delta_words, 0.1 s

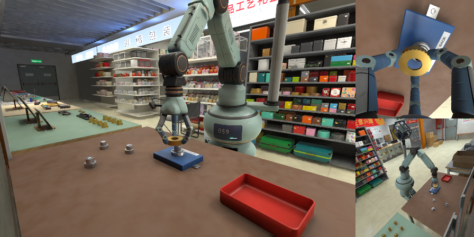R -13 197 607, 0 100 0, 85 0 53, 51, tips 0 -33 146, 29 16 146, -29 17 146. Base. Camera 280, 0 20 98, 100 1 0

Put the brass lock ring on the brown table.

R left 34 up 1 near 34 cw 17 close 15t500525490i469482483m532480482 B500500500
